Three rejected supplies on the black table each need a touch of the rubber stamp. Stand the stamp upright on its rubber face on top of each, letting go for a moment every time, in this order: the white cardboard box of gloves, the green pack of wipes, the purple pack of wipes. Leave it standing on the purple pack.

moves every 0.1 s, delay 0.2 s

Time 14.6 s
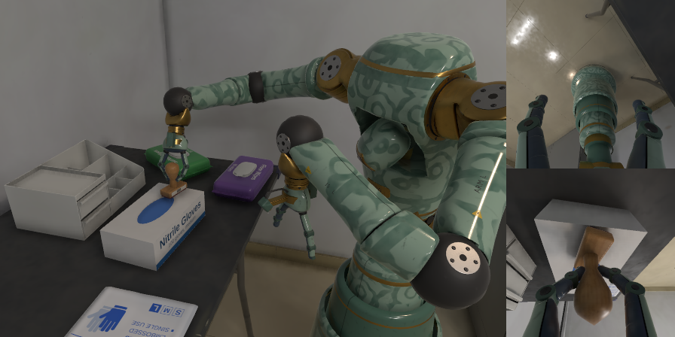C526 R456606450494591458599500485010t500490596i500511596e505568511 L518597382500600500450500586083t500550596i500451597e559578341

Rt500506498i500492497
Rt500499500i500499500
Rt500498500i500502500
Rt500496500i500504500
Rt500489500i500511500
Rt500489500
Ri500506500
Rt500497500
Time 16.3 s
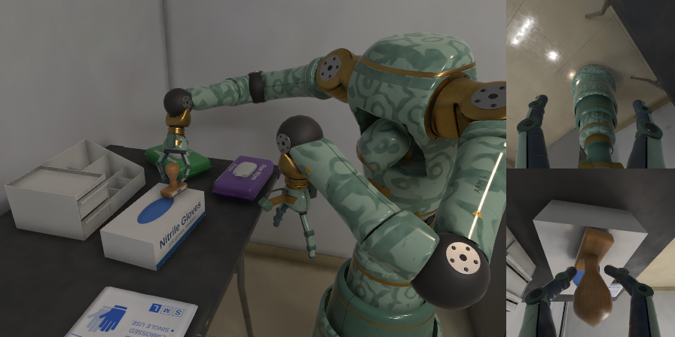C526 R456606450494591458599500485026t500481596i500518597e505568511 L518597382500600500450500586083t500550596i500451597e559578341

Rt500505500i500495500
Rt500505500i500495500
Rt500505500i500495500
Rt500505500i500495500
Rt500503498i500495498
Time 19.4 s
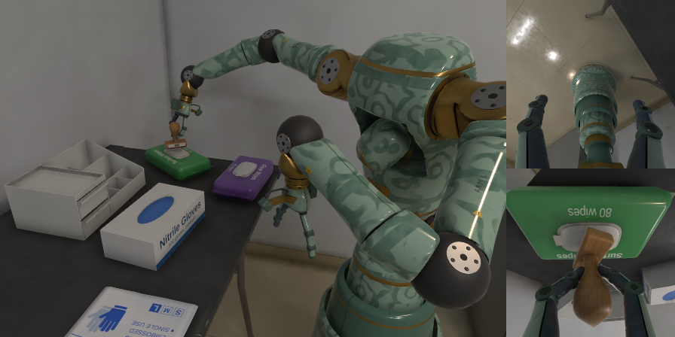C526 R445606519471591469573500431010t500490596i500511597e515543522 L518597382500600500450500586083t500550596i500451597e559578341

R501507500
R502508499
R502507499
hold
R502500500
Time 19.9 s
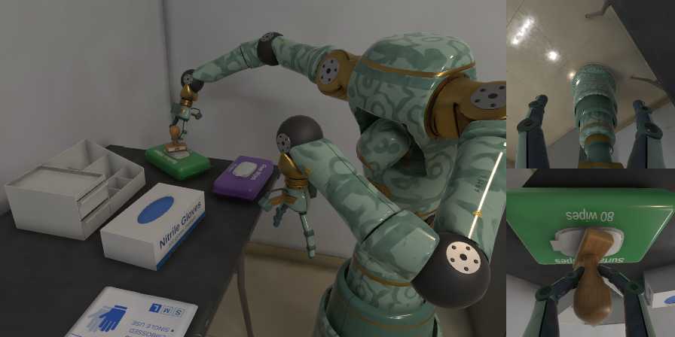C526 R445609519471591469573500431010t500490596i500511597e515545522 L518597382500600500450500586083t500550596i500451597e559578341

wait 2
Rt500505498i500491497
Rt500499500i500499500
Rt500498500i500502500
Rt500496500i500504500
Rt500490500i500510500
Rt500490500i500511500
Ri500507500
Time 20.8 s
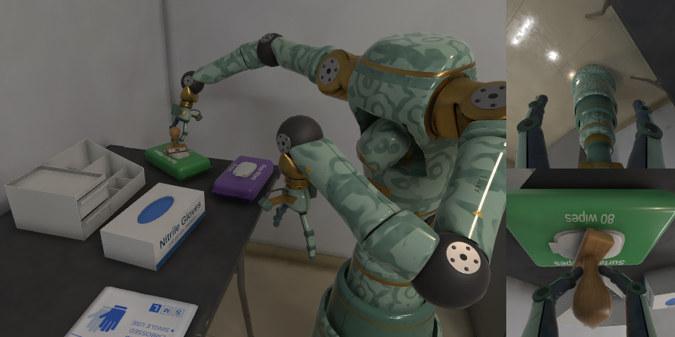C526 R445610519471591469573500431017t500486596i500514597e515545522 L518597382500600500450500586083t500550596i500451597e559578341

hold
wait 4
Rt500505500i500495500
hold
Rt500505500i500495500
Rt500505500i500494500
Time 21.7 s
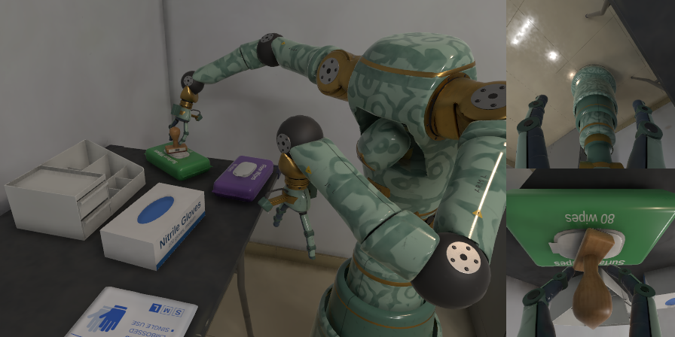C526 R445610519471591469573500431030t500480596i500520597e515545522 L518597382500600500450500586083t500550596i500451597e559578341

Rt500505500i500494500
Rt500505500i500494500
Rt500505500i500494500
Rt500505500i500494500
Rt500501500i500498499
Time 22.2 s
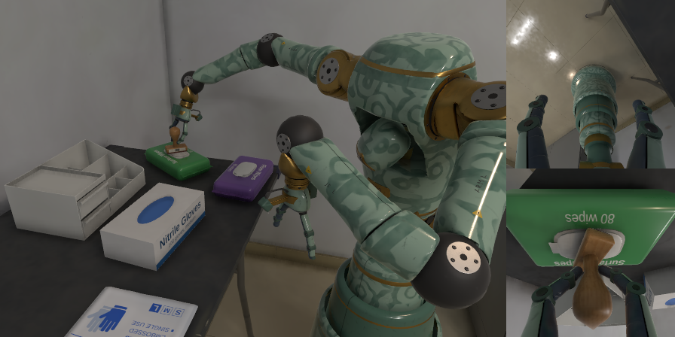C526 R445610519471591469573500431014t500487596i500512597e515545522 L518597382500600500450500586083t500550596i500451597e559578341

Rt500505498i500491496
Rt500509496i500485493
Rt500512494i500483491
R502495500t500511495i500484492
R502489499t500512495i500483492
R509481495500499500500
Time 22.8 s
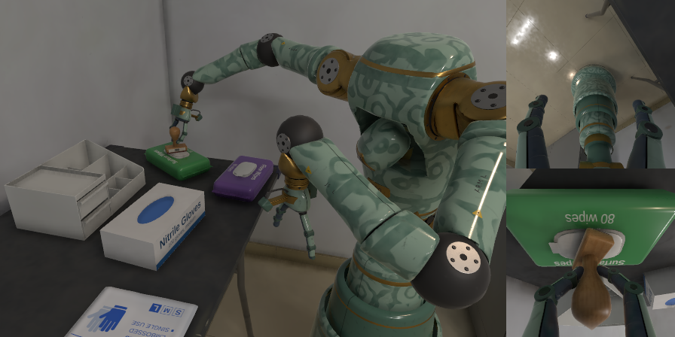C526 R445610519471591469573500431010t500489596i500510597e515545522 L518597382500600500450500586083t500550596i500451597e559578341

R520475490500497500500
R532477484500496500500e524468506
R541486479500495500500e532474508
R546494476500495500500e533479507
R547497475500494500500
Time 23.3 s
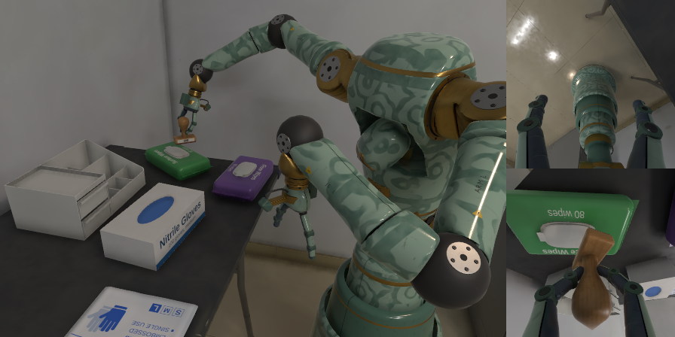C526 R455600514473591468576500435010t500489596i500510597e521534524 L518597382500600500450500586083t500550596i500451597e559578341

R548499475500494500500
R548499475500493500500e527485501
R546500475500493500500
R543502477500494500500
R538505480500495500500
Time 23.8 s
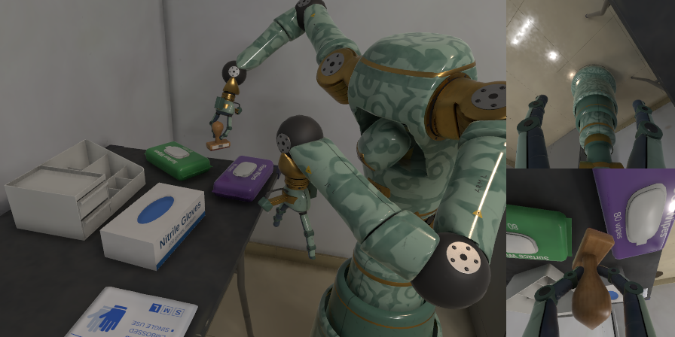C526 R480599501476591465583500444010t500489596i500510597e538523526 L518597382500600500450500586083t500550596i500451597e559578341

R530509484500495500500
R520511490500495500500
R510511495
R504507498500498500500
hold
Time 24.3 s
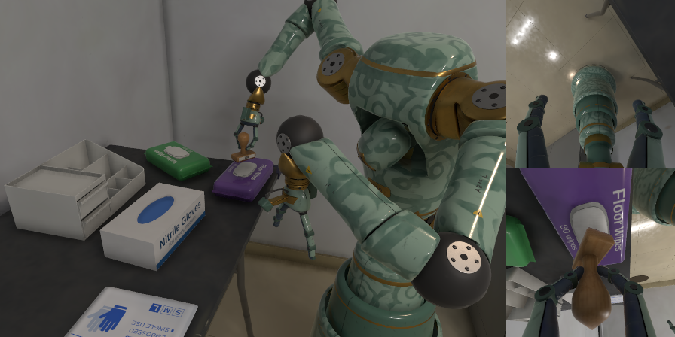C526 R496604492479591463587500452010t500489596i500510597e544518525 L518597382500600500450500586083t500550596i500451597e559578341

R501500500
hold
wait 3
R501499501
hold
hold
